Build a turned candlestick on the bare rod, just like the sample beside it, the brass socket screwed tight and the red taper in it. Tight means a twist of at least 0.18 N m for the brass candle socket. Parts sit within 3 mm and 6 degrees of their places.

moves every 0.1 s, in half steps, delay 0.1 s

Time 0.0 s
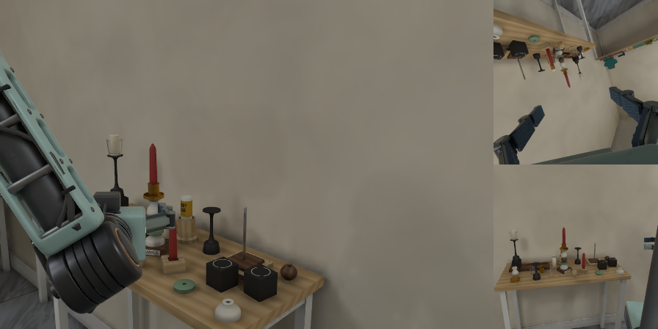C513 R449559412476514596403496476138e412480353

hold
B504502504
B512508516
B524517531
B535525544
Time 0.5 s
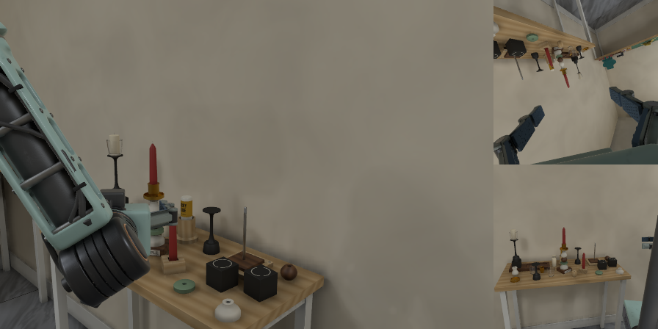C513 R449559417473514595404497474138e413480355

B542531553
B546534558
B545533558
B541530554
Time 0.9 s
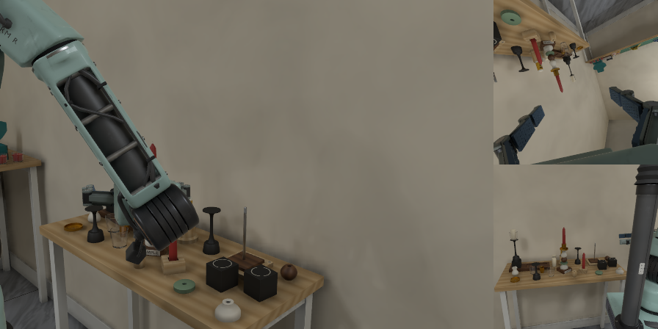C513 R447559448458514590409496458138e421480379

B534525545
B524517531
B513509516
hold
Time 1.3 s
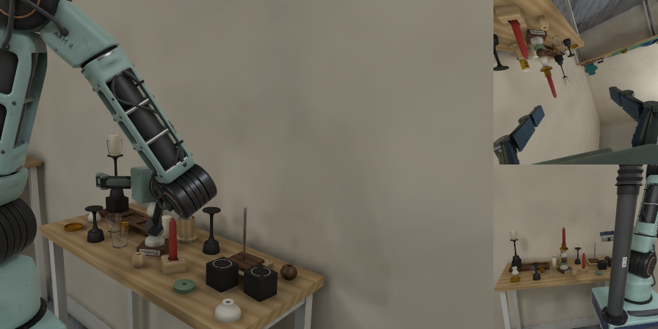C513 R442559471448514584415496448138e425480402

hold
hold
hold
hold
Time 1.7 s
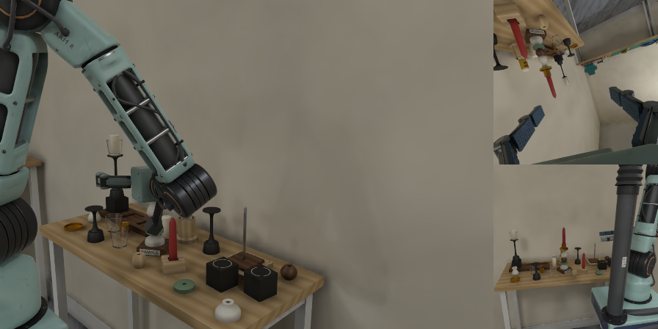C513 R442559470448514584415496448138e425480403

hold
R502502500499498494500
R507508495502494484500
R515514492502488467500
R524518487504484453500
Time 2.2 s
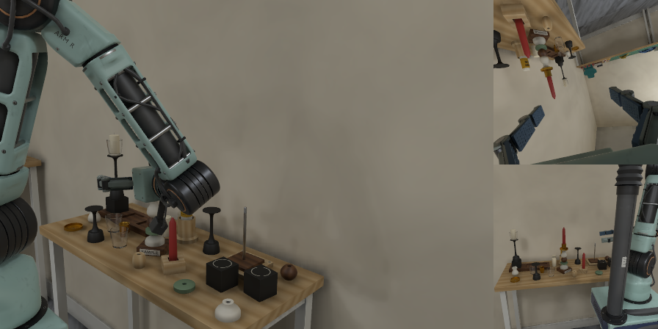C513 R443560470446518583417504445138e425480403

R534522481504476439500
R547524474504468425500e484496514
R563522470505462415500e480494517
R574514464506454410500e480496513
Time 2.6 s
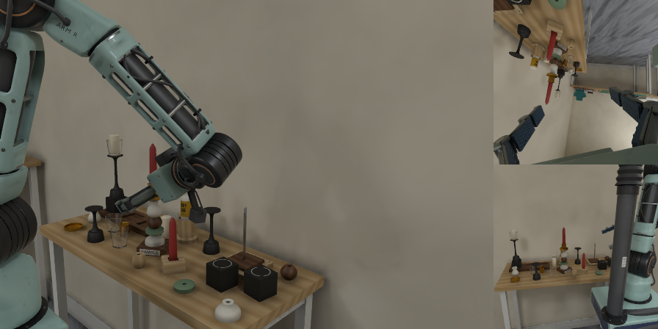C513 R452565465446542573441542431138e423479404

R589506456504448407500e479496509
R601494454501442403500e477496507
R609478453498438406500e476494505
R613464451492436410500e476496503
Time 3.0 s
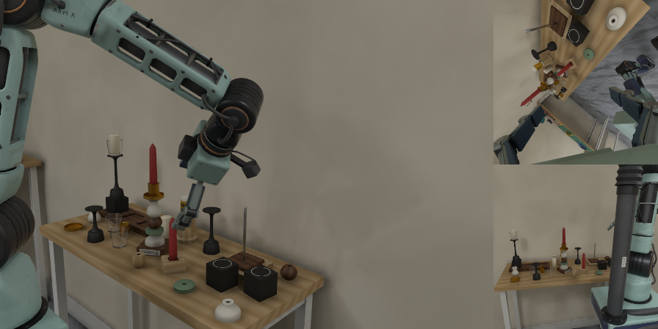C513 R472565456462575554512562423138e419478407

R611452453489438419500e478496503
R603440456486442427500
R591434460485448435500
R576438466485456446500
